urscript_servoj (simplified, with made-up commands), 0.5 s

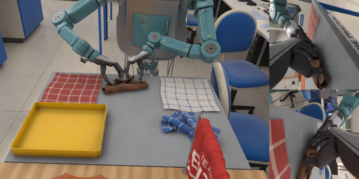R joints 37 55 -48 109 104 -50 -109, 433 -141 34, 48 41 -78, -52 85 13, 40, tips 15 19 124, 21 75 126, 4 72 125. L joints 58 18 -97 124 -8 -80 29, 387 -44 33, 61 13 -78, -36 92 -12, 39, tips 15 -19 125, 21 -74 126, 4 -73 125. Torso joints 270. Base. Camera 1446 62 685, -82 -8 -56, -13 99 5
right: servoj([0.6539, 0.9559, -0.8458, 1.9067, 1.8182, -0.8760, -1.8988])
right: rq_move(149)
right: set_thumb([0.015, 0.019, 0.124])
right: set_index([0.021, 0.075, 0.126])
right: set_middle([0.004, 0.072, 0.125])
left: servoj([1.0177, 0.3110, -1.6950, 2.1609, -0.1345, -1.3922, 0.5022])
left: rq_move(150)
left: set_thumb([0.015, -0.019, 0.125])
left: set_index([0.021, -0.074, 0.126])
left: set_middle([0.004, -0.073, 0.125])
set_torso([0.270])
set_base([0.000, 0.000, 0.0000])

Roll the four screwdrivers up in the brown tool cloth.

right: servoj([0.6510, 0.9627, -0.8405, 1.9005, 1.8289, -0.8820, -1.9131])
right: rq_move(142)
right: set_thumb([0.015, 0.018, 0.124])
right: set_index([0.021, 0.076, 0.125])
right: set_middle([0.004, 0.076, 0.125])
left: servoj([1.0295, 0.3192, -1.7082, 2.1708, -0.1323, -1.3973, 0.5153])
left: rq_move(145)
left: set_index([0.021, -0.075, 0.125])
left: set_middle([0.004, -0.075, 0.125])
